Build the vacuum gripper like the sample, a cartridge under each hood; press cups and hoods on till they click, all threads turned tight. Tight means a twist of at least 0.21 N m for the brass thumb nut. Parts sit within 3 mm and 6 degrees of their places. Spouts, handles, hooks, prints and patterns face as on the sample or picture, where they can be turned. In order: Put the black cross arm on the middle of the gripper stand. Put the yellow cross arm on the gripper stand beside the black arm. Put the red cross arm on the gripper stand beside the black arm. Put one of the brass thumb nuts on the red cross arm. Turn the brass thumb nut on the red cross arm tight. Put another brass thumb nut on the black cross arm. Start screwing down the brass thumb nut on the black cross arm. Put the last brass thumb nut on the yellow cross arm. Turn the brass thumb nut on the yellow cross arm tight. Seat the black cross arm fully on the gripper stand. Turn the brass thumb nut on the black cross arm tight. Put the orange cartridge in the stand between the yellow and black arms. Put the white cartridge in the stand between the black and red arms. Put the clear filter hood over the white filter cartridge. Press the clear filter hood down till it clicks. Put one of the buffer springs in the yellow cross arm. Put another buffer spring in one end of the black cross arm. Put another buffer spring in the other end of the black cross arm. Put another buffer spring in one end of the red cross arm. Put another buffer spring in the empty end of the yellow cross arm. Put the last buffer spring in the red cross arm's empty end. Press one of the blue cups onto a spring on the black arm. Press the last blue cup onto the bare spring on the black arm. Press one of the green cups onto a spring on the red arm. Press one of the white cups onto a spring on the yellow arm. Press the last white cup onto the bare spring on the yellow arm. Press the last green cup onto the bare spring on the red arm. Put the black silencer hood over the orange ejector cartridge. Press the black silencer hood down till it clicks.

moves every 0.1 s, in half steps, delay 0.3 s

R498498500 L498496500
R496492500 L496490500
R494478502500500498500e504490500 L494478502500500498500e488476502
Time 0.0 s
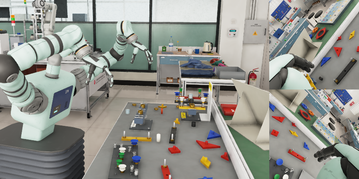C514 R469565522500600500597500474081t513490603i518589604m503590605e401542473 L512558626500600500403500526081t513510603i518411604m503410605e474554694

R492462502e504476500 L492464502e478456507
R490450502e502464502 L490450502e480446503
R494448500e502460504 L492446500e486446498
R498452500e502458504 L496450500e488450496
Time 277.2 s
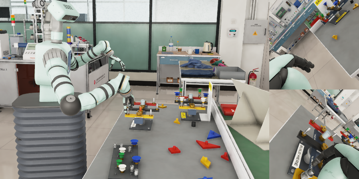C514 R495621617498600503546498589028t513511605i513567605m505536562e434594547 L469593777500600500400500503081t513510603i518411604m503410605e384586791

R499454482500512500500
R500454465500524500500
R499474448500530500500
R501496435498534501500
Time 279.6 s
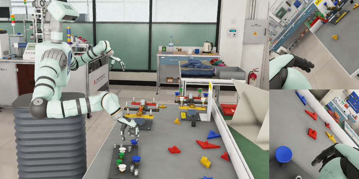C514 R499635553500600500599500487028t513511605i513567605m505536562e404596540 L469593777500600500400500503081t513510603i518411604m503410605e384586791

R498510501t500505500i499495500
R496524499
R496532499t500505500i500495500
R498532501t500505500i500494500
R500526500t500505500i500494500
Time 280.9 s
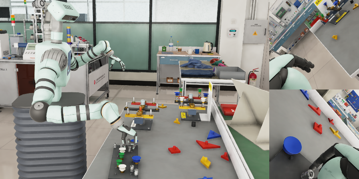C514 R499645553500600500599500487007t513524605i513552606m505536562e403601543 L469593777500600500400500503081t513510603i518411604m503410605e384586791

Rt501507497i501493497m500500499
Rt501511496i502489495m500500497
R498494501t501512496
R498478501i502489496m500500497
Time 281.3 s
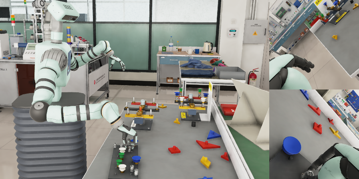C514 R499645553500600500599500487004t513526605i513549606m505536562e403601543 L469593777500600500400500503081t513510603i518411604m503410605e384586791

R501460504i501489496m500500497e506490492
R520442519e529490493
R541434538m500500497
R557438556
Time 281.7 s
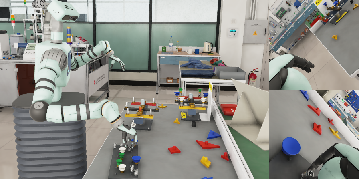C514 R499643553500600500599500487003t513527604i514548605m505536559e403600543 L469593777500600500400500503081t513510603i518411604m503410605e384586791

R562450567499500498500
R562456573m500500498
R557458577
R553462580
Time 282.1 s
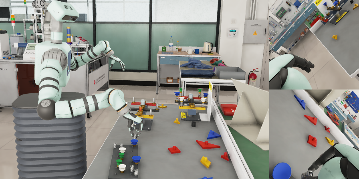C514 R507631560500600500599500487003t513527604i513548605m506537556e414598542 L469593777500600500400500503081t513510603i518411604m503410605e384586791

R550466583501500498500m500501498
R547468586
R542468592e573506562
R538468593e568506567
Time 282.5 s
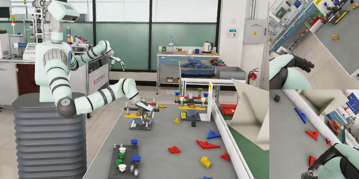C514 R522622580501600500599499487003t513527604i513548605m506537554e437598551 L469593777500600500400500503081t513510603i518411604m503410605e384586791

R533470595499500498500
R527474596
R521476598
R515476598501498498500
